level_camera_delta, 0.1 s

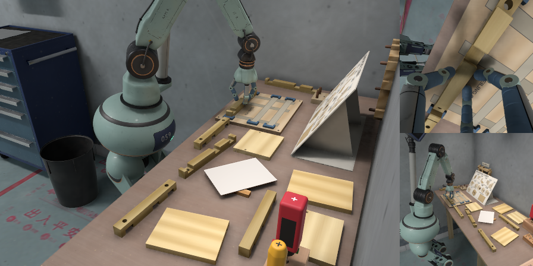R 172 573 1318, -3 99 10, 89 7 -46, 32, tips 0 -30 147, 18 12 145, -17 11 144. Base. Camera 620, -1 48 87, 100 2 0

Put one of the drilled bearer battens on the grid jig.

R495476486500500500503t500499500i502500500m499500500
